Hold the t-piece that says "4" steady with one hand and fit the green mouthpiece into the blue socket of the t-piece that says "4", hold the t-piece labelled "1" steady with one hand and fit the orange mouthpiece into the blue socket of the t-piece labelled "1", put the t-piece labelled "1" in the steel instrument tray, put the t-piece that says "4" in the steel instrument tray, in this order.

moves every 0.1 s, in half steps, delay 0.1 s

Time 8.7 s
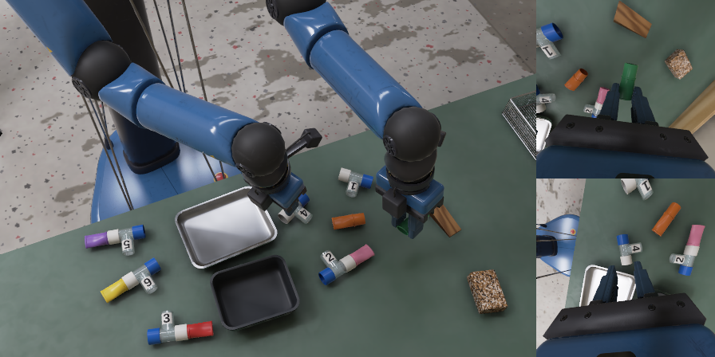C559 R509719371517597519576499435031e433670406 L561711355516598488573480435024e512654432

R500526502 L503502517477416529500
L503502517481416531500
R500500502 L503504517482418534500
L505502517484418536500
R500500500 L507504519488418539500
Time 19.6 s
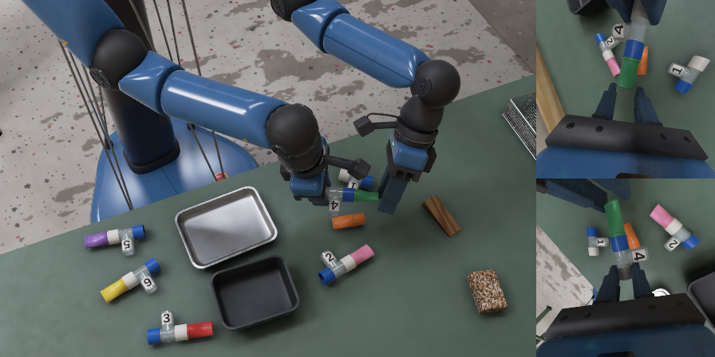C559 R526714373528595511486516402025e440665407 L552714368478588458512545588033e514671453

L475498504
hold
L498500500
L500500500500500500467
hold
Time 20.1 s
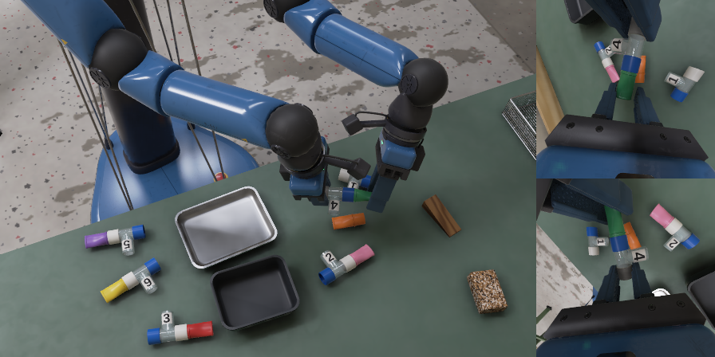C559 R525714373528595512486516402025e441665407 L548714369478588458512545588033e511673455

hold
hold
hold
hold
hold
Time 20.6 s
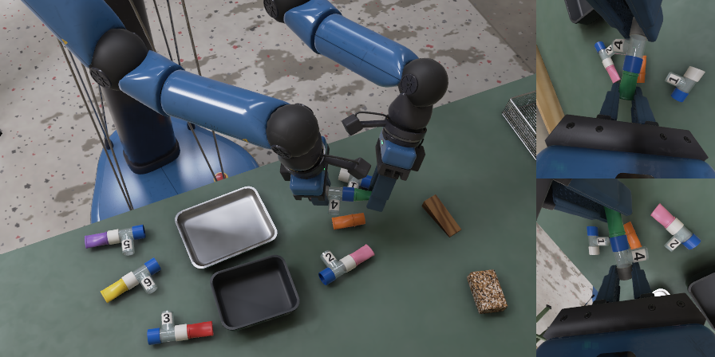C559 R525714373527595512487516402025e441665407 L548714368478588458512546588025e511673455

R498498498 L504500501
R496498499 L506500501
R494498499
hold
hold
L508500501500500498518
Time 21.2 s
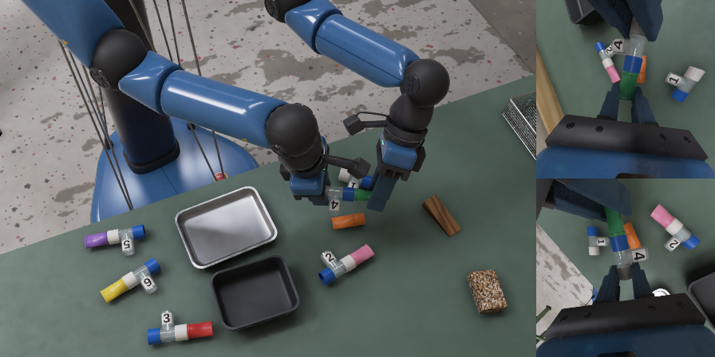C559 R525714373528595512487516402025e440665407 L548714368478588458512546588024e511673455

hold
hold
hold
hold
hold
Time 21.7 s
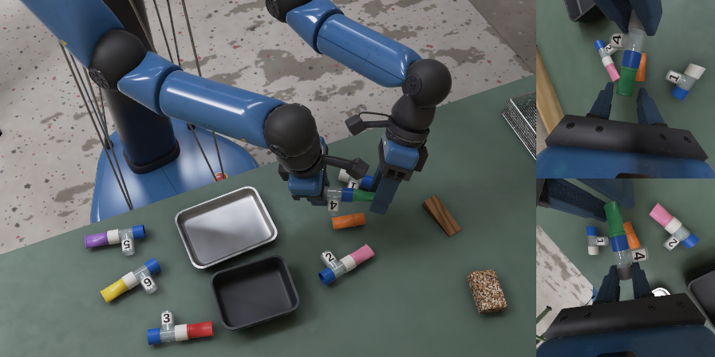C559 R525714373528595511486516402025e440665407 L549714368478588458513545588042e512672455

L502498500
L518488503
R496500501498498500500 L535478508499504496500
R484502501494484501500 L536480516497528481500
R465506502487468504500 L526488527495556467500
R443512501481448507500 L509496530495572457500
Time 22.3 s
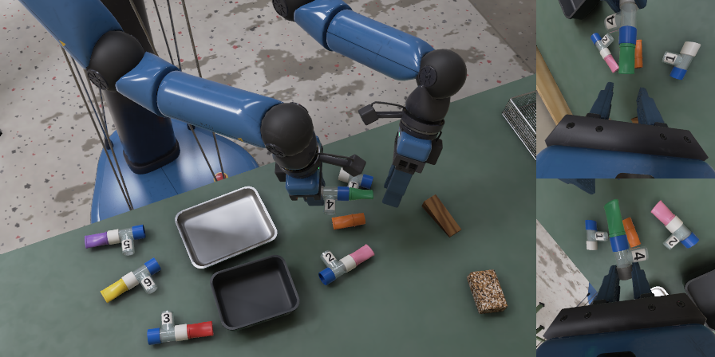C559 R522715373526596510495512401025e439667407 L556711371481589460531545584042e515671454

R431522503478434509500 L497504532496578453500
R447550504485448506500 L491506533497582455500
R469576501493472505500 L491508533501584456500
R488572500497488504500 L495510532503584456500
R498550500498496500510 L495510530505586458500
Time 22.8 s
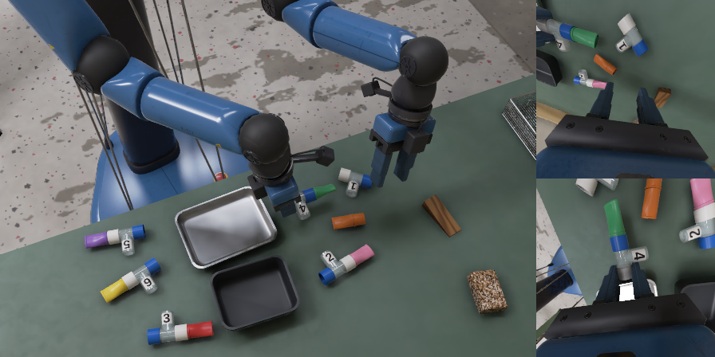C559 R509728374517598507536500407025e431673411 L555712380493594468593518531042e510675458

R502524500498500498508 L493508531508588461500
R500506502 L493508533510586463500
L493508533512586465500
R500498500 L493506531514588466500
L493506531518588466500
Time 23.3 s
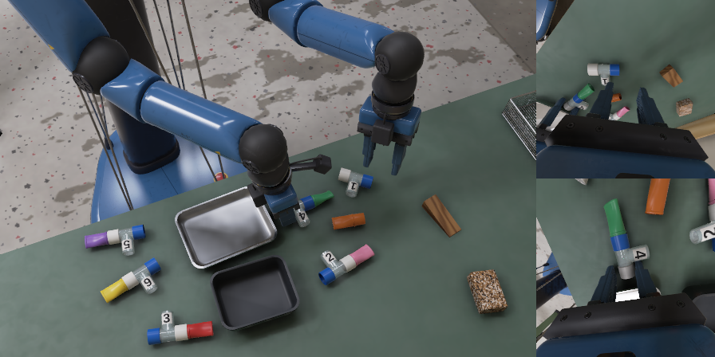C559 R509733374517598506536499407033e430674412 L554714389505597477585484450042e504679463

R500496500 L493508531519588469500
R500480500 L495508532521588471500
R502460500 L493508533523588473500
R512438498500504500500 L493506531524586476500
R527430494501508496510 L493504529526580478500
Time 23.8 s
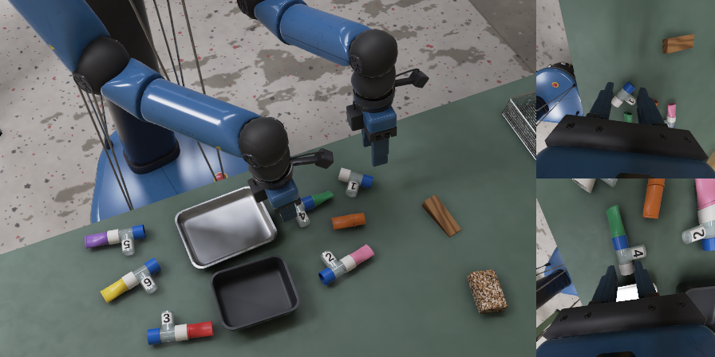C559 R510727374518598506536499407033e431674412 L552717398518597487512484402042e498683468

R561450488503518492500 L496504524521562483500
R590478482504526488500 L497504516516542490500
R600498482504526486500 L499504508509522495500
R590510484504524486500 L500502502502508498500
R556522491504516490500
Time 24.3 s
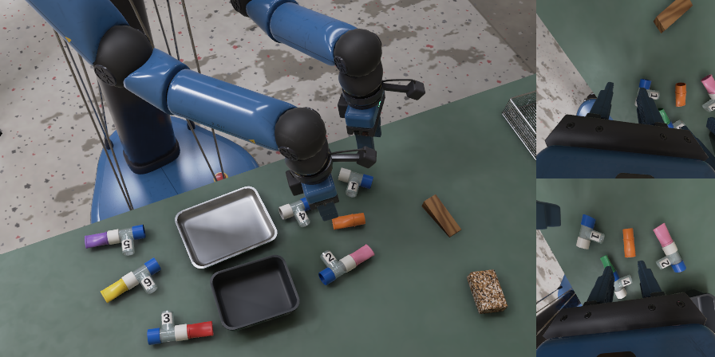C559 R530718370527596504517500401043e443663407 L551718403524597492468500405042e494684471

R521530495501508496500 L500498500
R504522499
hold
R498502500
hold
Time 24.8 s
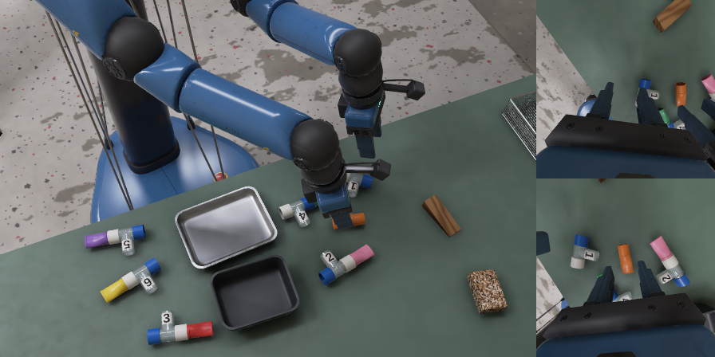C559 R535723369530595503511500401043e448657405 L551718403525597492468500405042e494684471

hold
hold
R500518500
R500538500
R500542500
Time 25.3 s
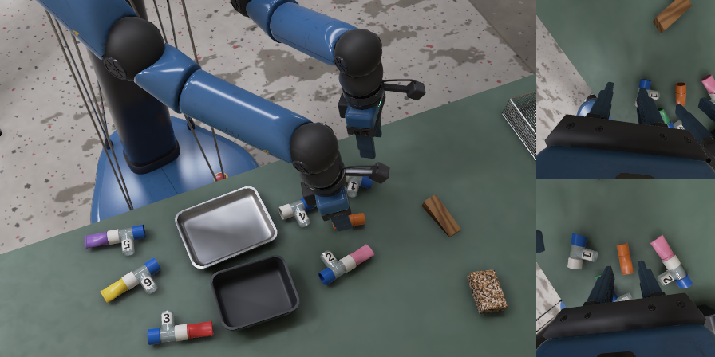C559 R535727369530595503511500401043e448657404 L551718403525597492468500405042e495684471

R500536500500500498460
R500522500500500498460
R500506500500500500460
hold
R500500502500500500468
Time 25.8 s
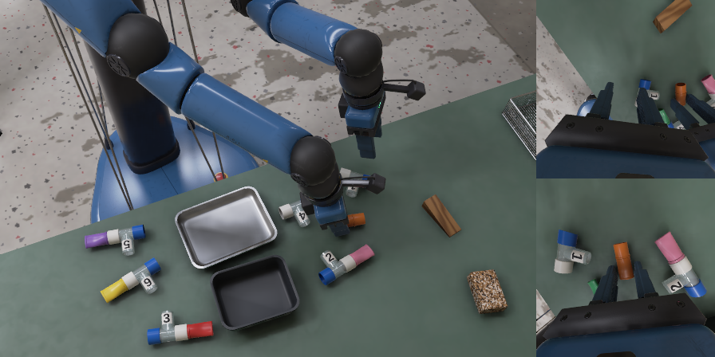C559 R535733368531595504511500401026e450654403 L551718403524597492468500405042e495684471

R500500500
hold
hold
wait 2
R500476500
R496452499 L496498497
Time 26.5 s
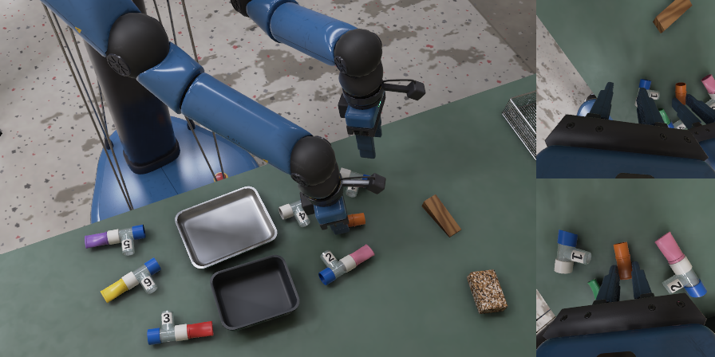C559 R535732368531595504511500401024e450654403 L551718403524597492468500405042e494684471

R480436501500502502500 L485498492
R459430502499506504500 L472500483
R429446501501510506500 L454502474
R398470502502514511500 L441506464
R380484501502516512500 L452518470
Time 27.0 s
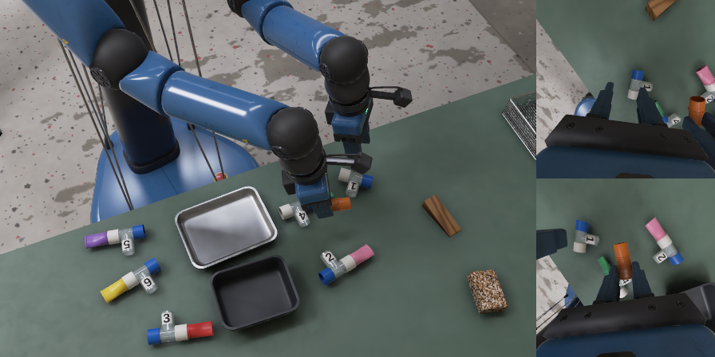C559 R524717368528596502505500400024e440665407 L543718398525597492468500405042e493684470

R376490500502516512500 L476530484
R380492501500516512500 L492528497
R386492502500516512500 L498514500
R404492503500514510500
R429496501501510508500
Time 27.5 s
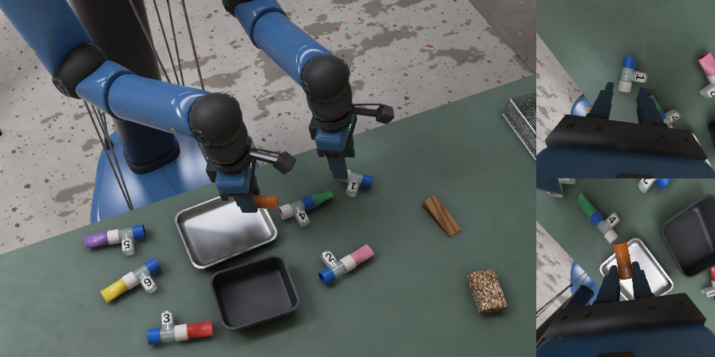C559 R491713369519598498490500401024e420679414 L538724395524597492468500405042e491685470

R458498499501506506500
hold
hold
hold
L500518502
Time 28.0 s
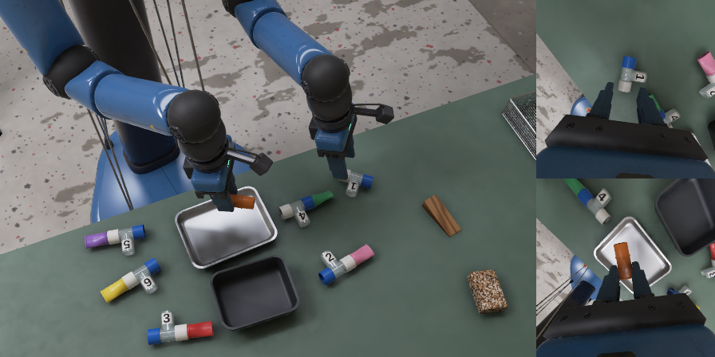C559 R484713369515599498486500401024e415682416 L538724394524597492468500405042e491685470

L500538502
L500544500
L500538500500500500460
L498522502500500500460
L498506502500500500460
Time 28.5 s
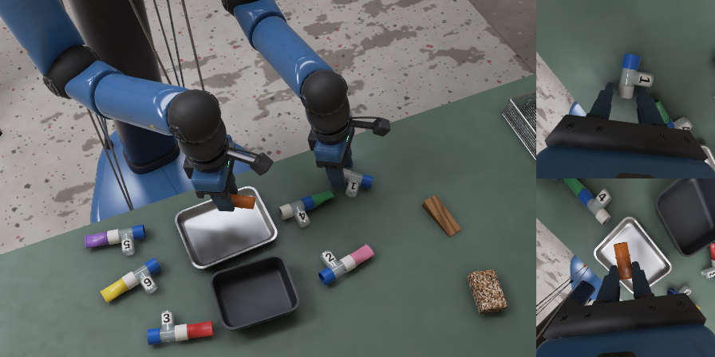C559 R484713369515599498486500401024e415682416 L538733395524597492468500405042e490685471

L500500500
L500498500500500500464
hold
hold
L500500500
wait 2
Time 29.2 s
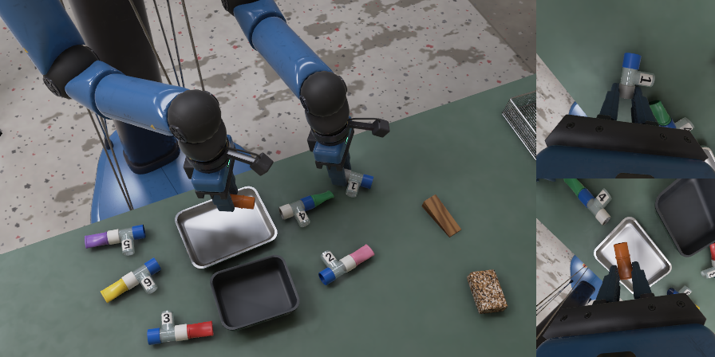C559 R484713369515599498486500401024e415682416 L538733395524597492468500405025e490685471

L500478500
L500454500498498500500
L497432495495488503500
L494424489491472509500
L491448480481448517500
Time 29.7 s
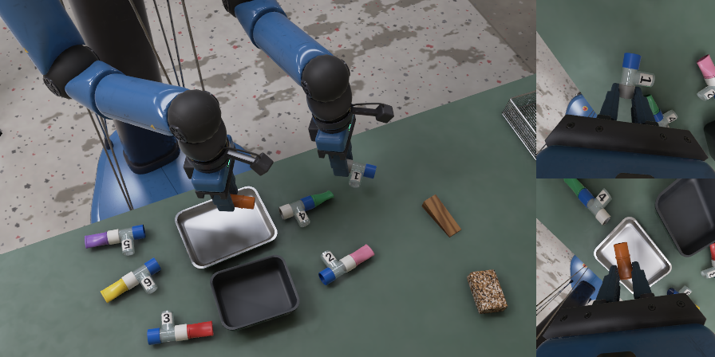C559 R484713369515599498486500401024e415682416 L538722394523597490475497403025e491685470

L488482474474428524500
L486496471475420528500
L487498469477418531500
L484498471478418533500
L484496471480418533500
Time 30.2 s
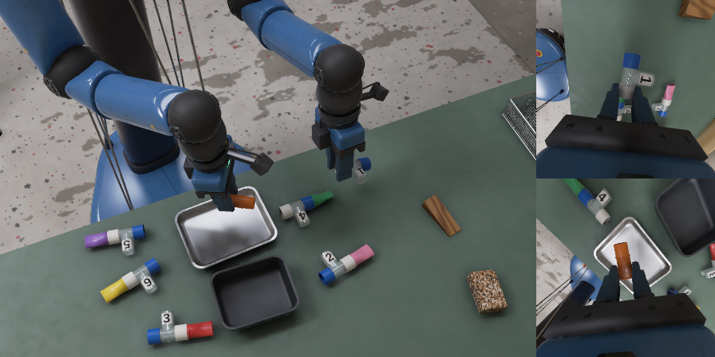C559 R484713369515599498486500401024e415682416 L534717386509598480547478414025e494683466

L485494469484418536500
L484496471486420538500
L486496471487420541500
L486496471491420543500
L484496471495422546500
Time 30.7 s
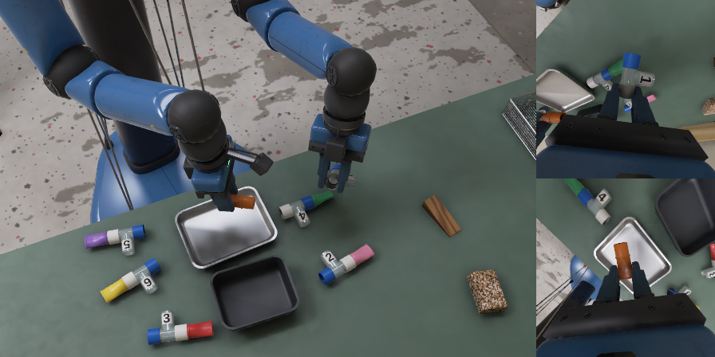C559 R484713369515599498486500401024e415682416 L530716378494594468597499477025e496682464

L484496471497424546500
L486494471498424548500
L484494471502424551500
L484494471506426552500
L484494471507428554500
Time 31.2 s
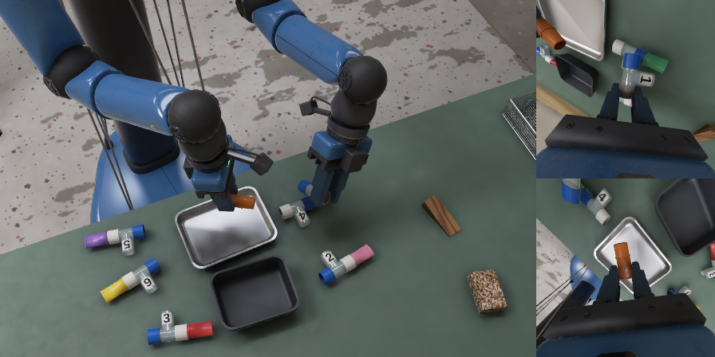C559 R484713369515599498486500401024e415682416 L526715370479588457578542547025e498681462

L486494471507432554500
L488494476508440550500
L491496482508454540500
R502500500 L494498487506468527500
R521500497 L497498493504482515500
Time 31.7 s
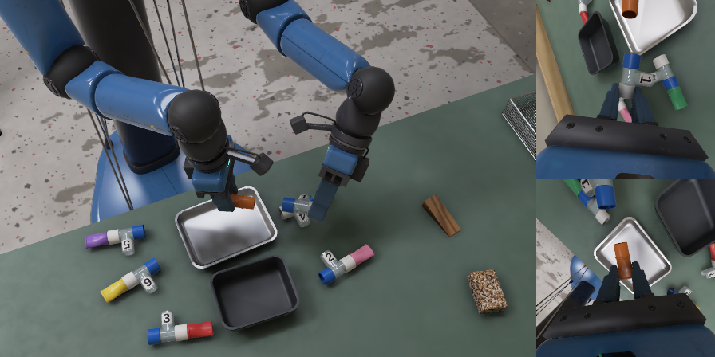C559 R484713369515599498486500401024e415682416 L522714363467579448518559579025e500679461

R541498495 L498498500501494506500
R545498495
R539500496
R523500498 L500500500
R508498499
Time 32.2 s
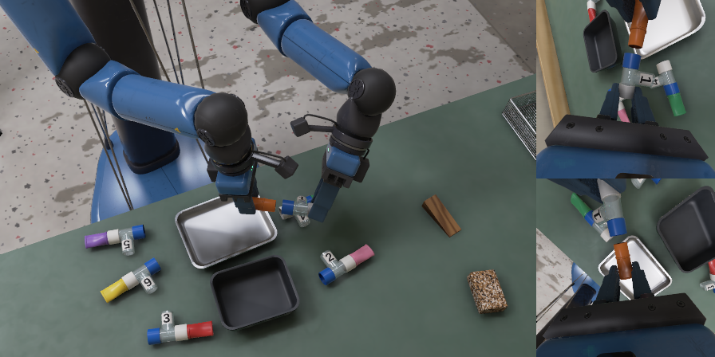C559 R494713368515599498486500401024e422678413 L522714362466578447511559580025e500679461

R500498500
hold
hold
hold
R502500500
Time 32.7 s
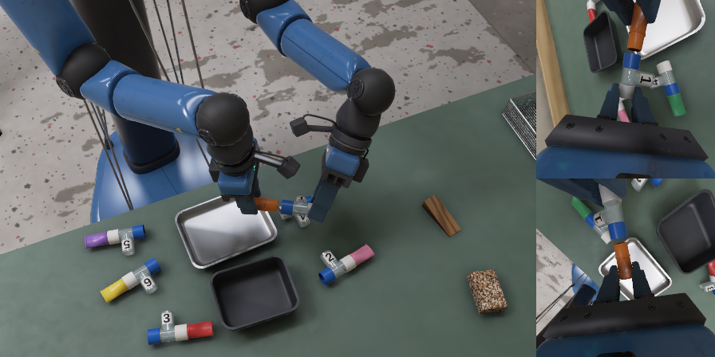C559 R494713367515599498486500401024e422678413 L522714362466578447511559580025e500679461

R504498499
R506498499
R508500499
R510500500
R510498500
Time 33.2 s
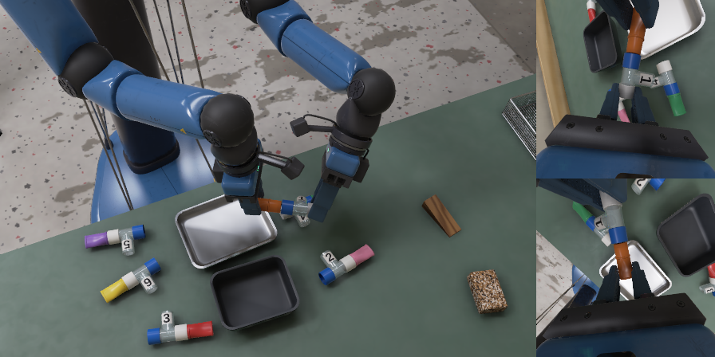C559 R496713367515599498486500401024e424677412 L522714362466578447511559580025e500679461

R512500498
R512500498
R510498500
R510498500
hold
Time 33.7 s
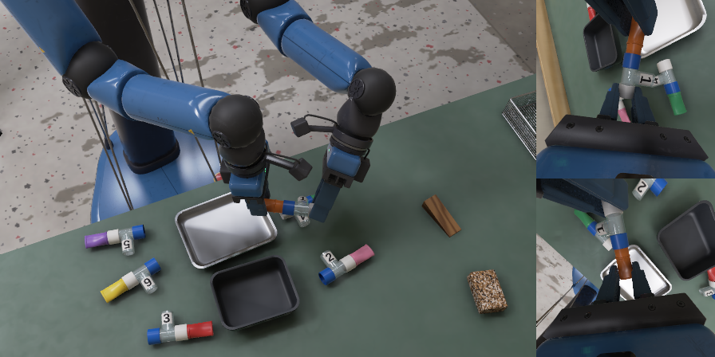C559 R498713367514599498486500401024e426676411 L523714362467578447511559580025e500679461

hold
hold
R502498500498500498510
R502498500498500498509
hold
hold
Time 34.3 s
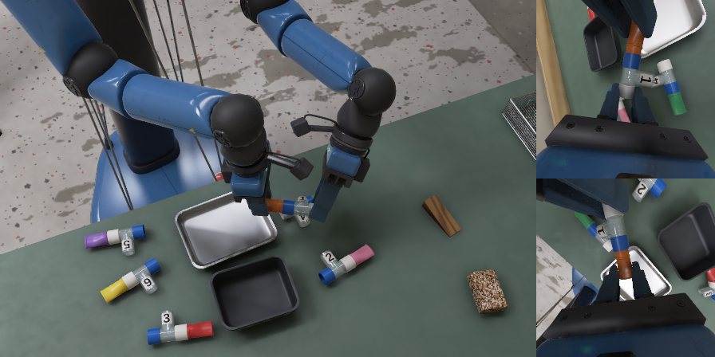C559 R499713367515599498486500401024e426676412 L522714362467578447511559580025e500679461

hold
R500500500
R496500499
R484504501
R469508505
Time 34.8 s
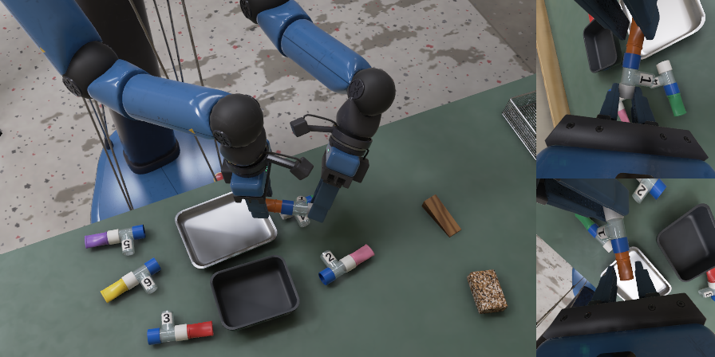C559 R498713367516599497486500401033e426676412 L522714362466578447511559580025e500679461

R465508506 L500498500
R467506505
R479502503
hold
hold
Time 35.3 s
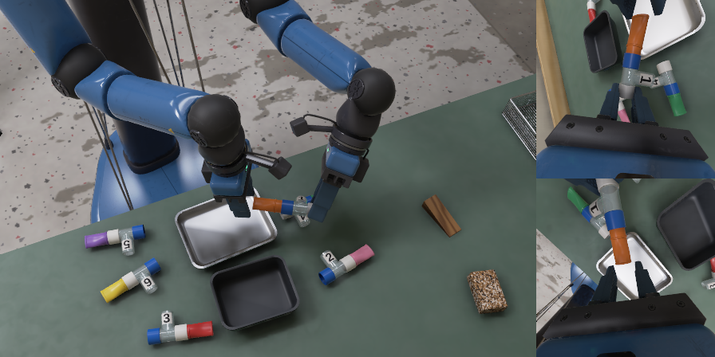C559 R491714368516599497486500401033e420680414 L522714362466578447511559580025e500679461

R500500500502500502467
hold
R500500500500500500500
hold
hold
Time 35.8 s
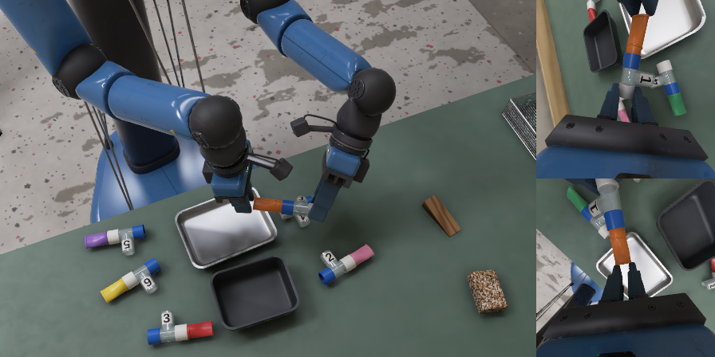C559 R491715368515599498486500401006e420679414 L522714362466578447511559580025e500679461

hold
hold
R506498499
R512498498 L498500502
R516498499 L496500501
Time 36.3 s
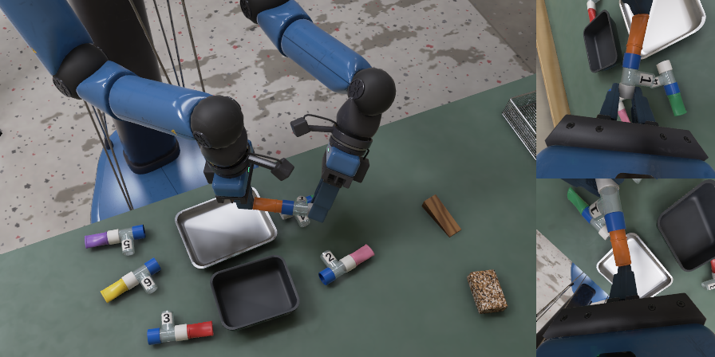C559 R492715368515599498486500401000e421679414 L522714362467578447511559580025e500679461

R521498497 L489500502
R523498498 L486500502
R525496498 L479502503
R527494498 L475504502
R529492499 L475506502
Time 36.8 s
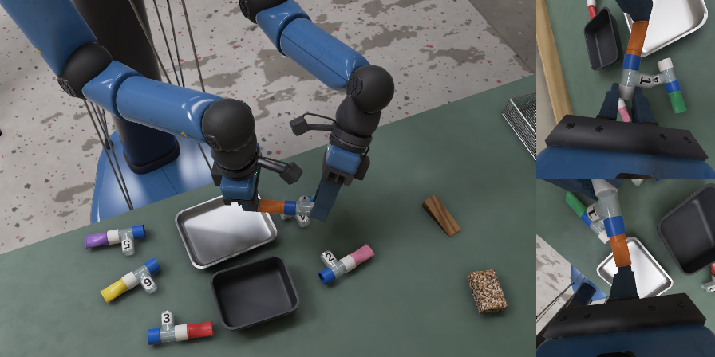C559 R494715367512599498486500401000e423678413 L523713363469579447512559580025e500680461

R526492500
hold
R512492500 L482504501
R504492503 L488504500
R500494502 L494504501
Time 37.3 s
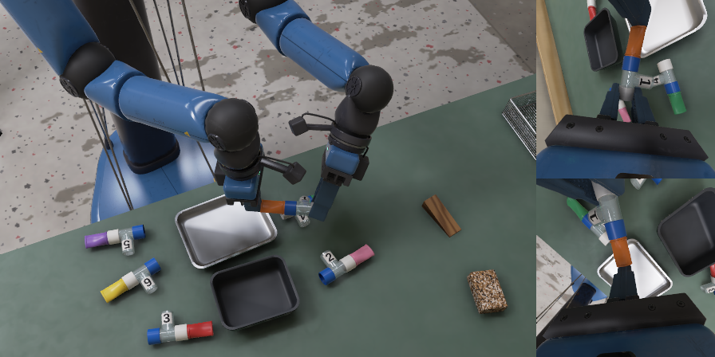C559 R495715367512599498486500401000e424677412 L522713362468578447512559580025e500680461

R500496502499500494533 L498504500
hold
hold
R500500502
hold
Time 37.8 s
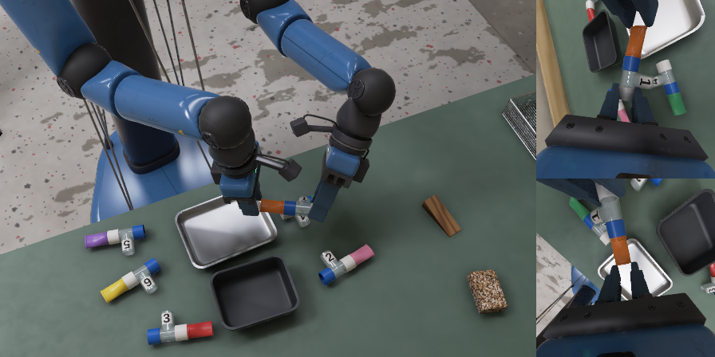C559 R494715367515599498486500401028e423678413 L522714362466578448512559580025e500679461

hold
R502500500
R517500497
R531498495
R523498498
R508500499
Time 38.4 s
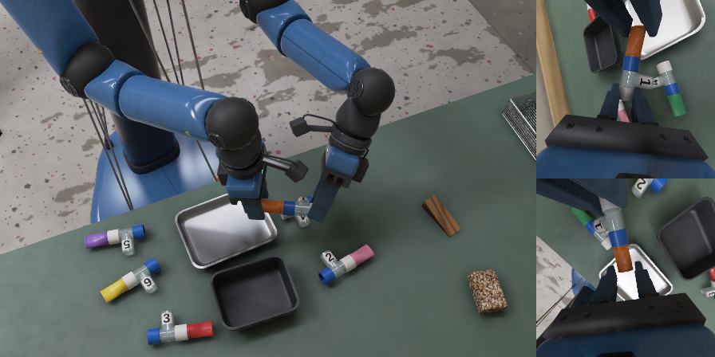C559 R498715367515599498486500401033e425676412 L522714362466578447511559580025e500679461

hold
R498498502500500500467
hold
R500500500
hold
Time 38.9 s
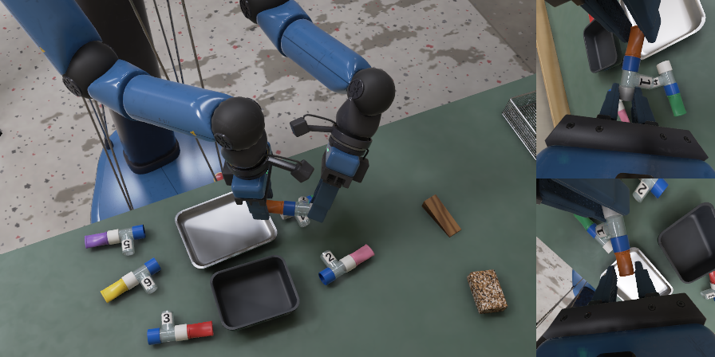C559 R499714367515599498486500401033e426676412 L522714362466578447511559580025e500679461

hold
hold
L500498500
R496500501 L502498500
R494500501
R494500501 L504500499
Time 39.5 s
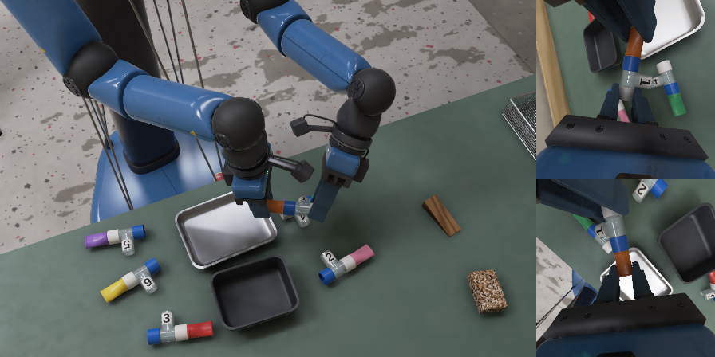C559 R499714367515599498486500401024e426676412 L522714362466578448512559580025e500679460

L506498499
hold
hold
R494500501500500502518
hold
hold
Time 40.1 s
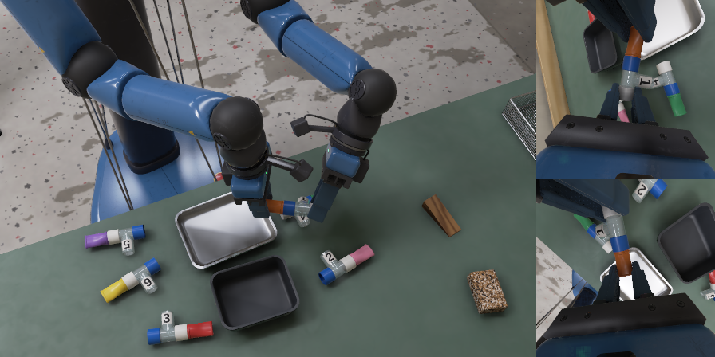C559 R499714367516599497486500401024e426676412 L522714362465578448512559580025e500679460

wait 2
R500500500 L500500500
R498498502
R483490503
R467482503 L498500502502498500500
R447476491496500497500 L486500502510490504500
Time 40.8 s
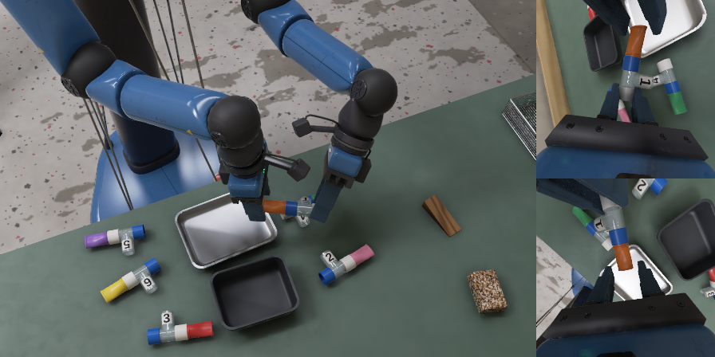C559 R497714367515599497486500401042e424677412 L523714362466578447511559580025e500679460

R429472478493500493500 L469502503519482507500
R419472461490500488500 L450504506533470511500
R419476448486500488500 L436506506542458515500
R423480447484500487500 L426506506548450516500
R431482450484500487500 L422506508548446514500
